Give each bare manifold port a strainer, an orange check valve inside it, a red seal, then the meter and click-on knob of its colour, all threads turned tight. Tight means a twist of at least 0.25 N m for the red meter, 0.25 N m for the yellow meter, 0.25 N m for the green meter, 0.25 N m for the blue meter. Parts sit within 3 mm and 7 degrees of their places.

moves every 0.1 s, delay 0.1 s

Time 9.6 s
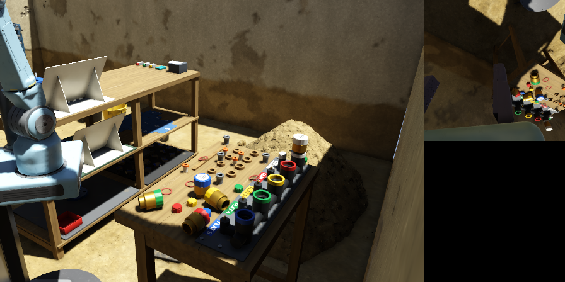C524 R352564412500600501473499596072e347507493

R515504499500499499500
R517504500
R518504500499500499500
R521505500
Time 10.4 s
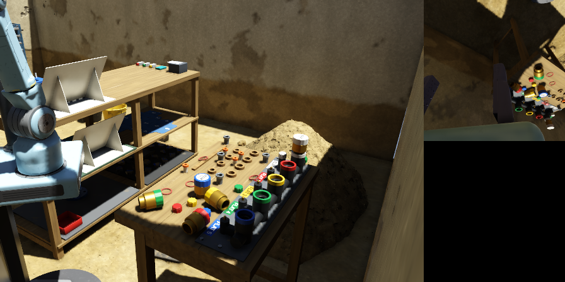C524 R369569412502600500471501596072e349507491

R530507504500499499500
R531508506500499499500
R533508508500499499500
R534508510500499498500
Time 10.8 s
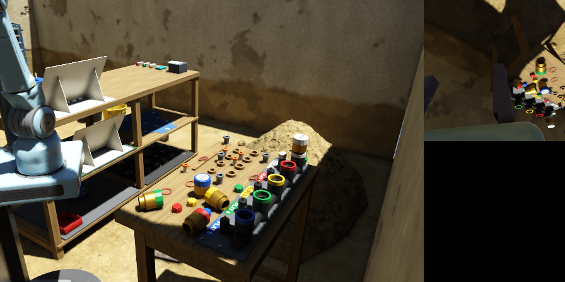C524 R383572413503600500469501595072e351508489

R535509511e511500499
R536509513500499499500
R538509515500499498500
R538510517500499498500
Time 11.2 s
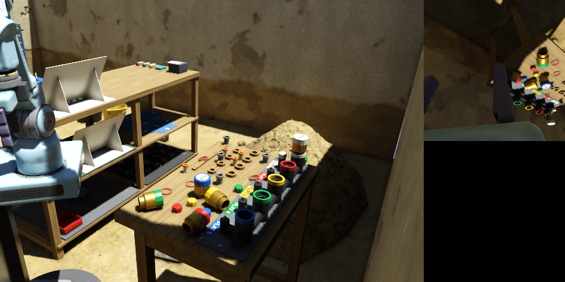C524 R399576418505600500468501595072e356508487

R539510521500499498500
R540510523501499498500
R540511526501499498500
R539511528501499498500
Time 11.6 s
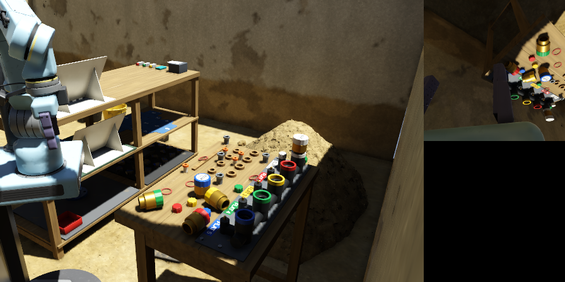C524 R416580426508600501467502594072e360508486

R539511531501498498500
R538511533501498498500
R537511535501498498500e516502503
R537512537501497498500e517502504
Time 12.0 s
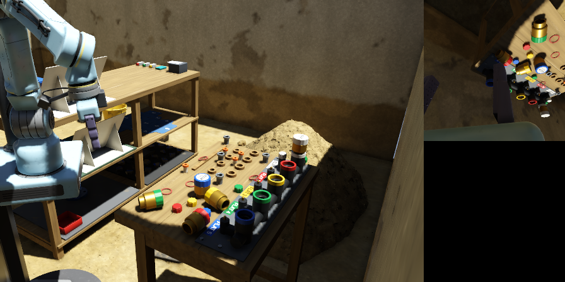C524 R433585439510599502464501593072e365509485

R536512539501496497500e517503503
R534512538501496497500e516503502
R533512540501495497500e517503502
R533513541500494497500
